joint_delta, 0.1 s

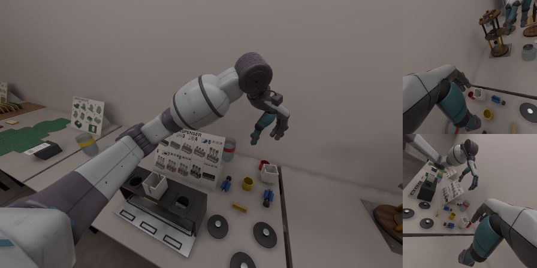R joints 126 91 -97 111 -51 57 130, 578 -421 364, 13 22 -97, 49 83 26, 60, tips 21 3 153, 21 112 154, 8 55 93. L joints 93 28 -50 112 65 -93 25, 666 -26 393, -1 3 -100, -71 70 3, 85, tips 22 -5 153, 30 -111 155, 6 -111 155. Torso joints 480. Base. Camera 197 35 682, 76 33 -56, 39 -92 0

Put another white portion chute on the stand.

R500500500499500500500501t500500500i500501500m500500499 L491535504494469488538499t500500500i500500500m500500500 B500500500
